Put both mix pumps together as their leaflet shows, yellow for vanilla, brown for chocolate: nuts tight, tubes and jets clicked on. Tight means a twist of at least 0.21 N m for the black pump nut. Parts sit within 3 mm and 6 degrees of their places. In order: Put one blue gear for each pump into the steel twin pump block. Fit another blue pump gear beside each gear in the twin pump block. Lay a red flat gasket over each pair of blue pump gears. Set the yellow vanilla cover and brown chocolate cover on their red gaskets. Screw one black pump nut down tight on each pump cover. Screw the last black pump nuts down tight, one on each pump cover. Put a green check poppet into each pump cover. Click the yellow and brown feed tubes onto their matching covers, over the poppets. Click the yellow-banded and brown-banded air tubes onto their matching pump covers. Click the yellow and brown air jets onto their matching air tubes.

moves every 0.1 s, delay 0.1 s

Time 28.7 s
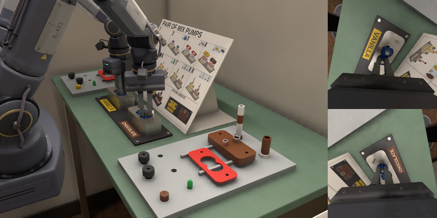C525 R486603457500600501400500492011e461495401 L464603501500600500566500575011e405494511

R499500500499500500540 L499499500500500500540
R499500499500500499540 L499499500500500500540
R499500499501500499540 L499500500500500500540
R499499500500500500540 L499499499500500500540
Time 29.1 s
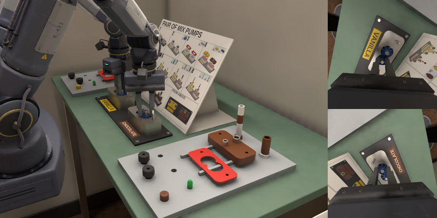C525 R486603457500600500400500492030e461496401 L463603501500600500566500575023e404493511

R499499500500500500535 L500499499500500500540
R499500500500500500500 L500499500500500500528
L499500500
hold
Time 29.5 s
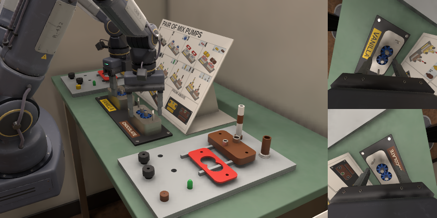C525 R486603457500600500400500492072e461495401 L464603501500600500566500575066e404494511

hold
R500498500 L499498499
R500493500 L499493500
R500488498 L499488501
R503483493500498500500 L496484507500502500500
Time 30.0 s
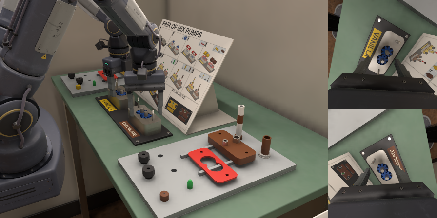C525 R486602457500600500400500492072e461495401 L464602501500600500566500575073e404493511

R509482486500496500500 L493483515500505500500
R518488475500495500500 L488488529500506500500
R525495465500494500500 L484494541500508500500
R529500460500493500500 L482500547500509500500
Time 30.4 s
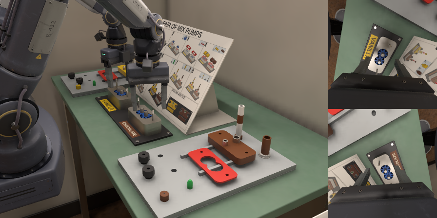C525 R490596451500600500401500487072e458494394 L461596508500600500570500572073e397492514

R531502458500492500500 L481503549500509500500
R531503457500492500500 L481504549500509500500
R531504456500493499500 L480504550501509500500
R531504457500493499500 L480504550501509500500
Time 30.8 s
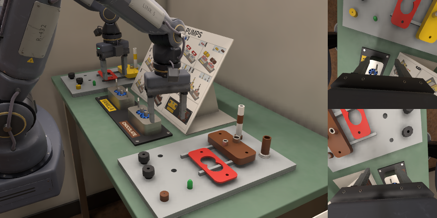C525 R503597433500600500403500476072e458494386 L454597529500600500579500562073e391492521

R531504457499492500500 L480503550500509500500
R530503458499492500500 L481503549500509500500
R530504458500493500500 L481504548501509500500
R527505462500494499500 L483506543501508500500
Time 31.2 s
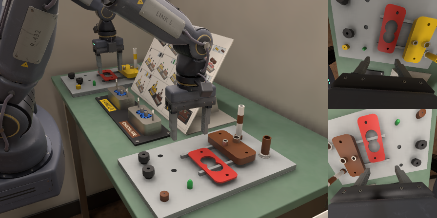C525 R517598415500600500406500465072e461497380 L446599551500600500586500550073e387494527

R523507468500494499500 L486507537500507500500
R514509479500495500500 L490509524500505500500
R507510489 L494510512500503500500
R502506496500499499500 L498506503
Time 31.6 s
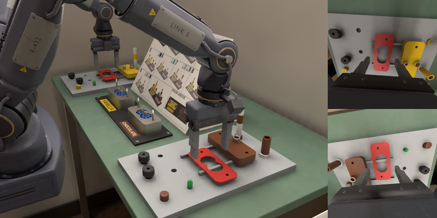C525 R526602401500600500410500457072e465501377 L441602566500600500591501541073e386498532

hold
hold
hold
R500504500 L499504500
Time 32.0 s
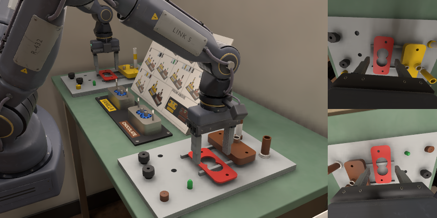C525 R527603400500600500410500456072e465501376 L440603567500600500591500540073e387498533

R500509500 L499509500
R499511500 L499512499
R499510500 L499511499501500499500
R499506499
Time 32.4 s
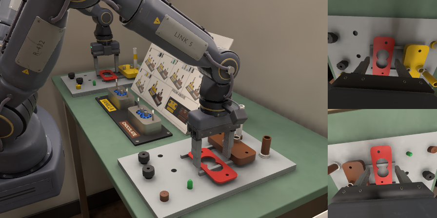C525 R527606400500600500410500456072e467502377 L440607567500600500591501540073e388499534

R499502499 L499502500
hold
hold
R499499500499500500460 L499499500500500500460
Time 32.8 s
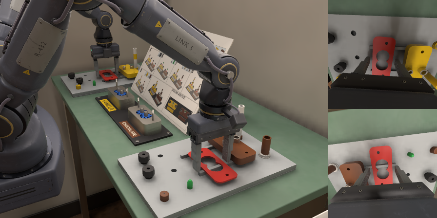C525 R527608400500600500410500457072e468503377 L440609567500600501591499540073e389500535

R499499500499500500460 L499499500500500500460
R499499500500500500460 L499499500500500500460
hold
R499499499500500500460
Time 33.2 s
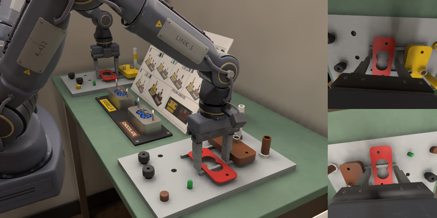C525 R527608400500600500410500456060e468503377 L440609567500600501591500540065e389500535

R499500500500500500490 L499500499500500500460
R499499500500500500490 L499499499500500500490
R499493500500500500490 L499494499500500500490
R498486501 L500487498500500500490
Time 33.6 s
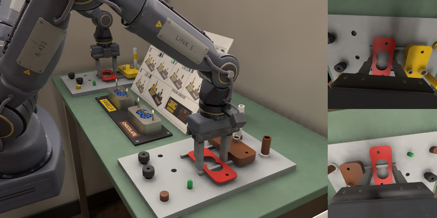C525 R527608400500600500410500456057e468503377 L440608567500600500591500540057e389500535

R492478509 L502478492
R485473519 L506471484
R477476531500499500500 L510473471500499500500
R470482540 L514477459
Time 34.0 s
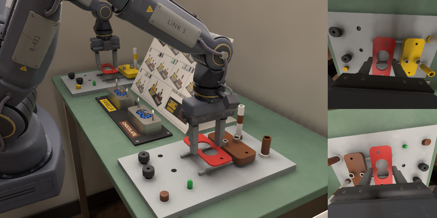C525 R523599406500600499410500457057e463499378 L442599562500600501591499541057e386497531

R466488544 L517483453500499500500
R466490545 L517488451499498500500
R466491545 L517492450
R466492544501499500500 L517493450
